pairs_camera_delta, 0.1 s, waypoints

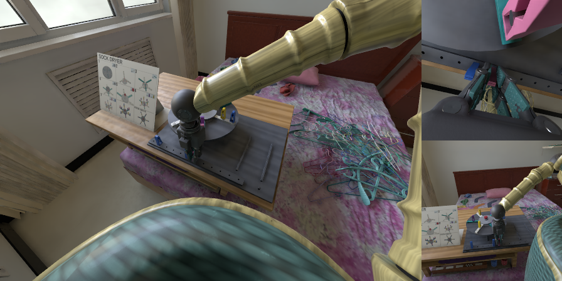R -64 56 558, 0 65 76, 89 35 -30, 13. Camera 524, 0 -65 -76

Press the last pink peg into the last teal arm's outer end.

position x=+0 y=+0 z=+0 rotation rx=+0.0 ry=-0.4 rz=-0.4 grip=-13
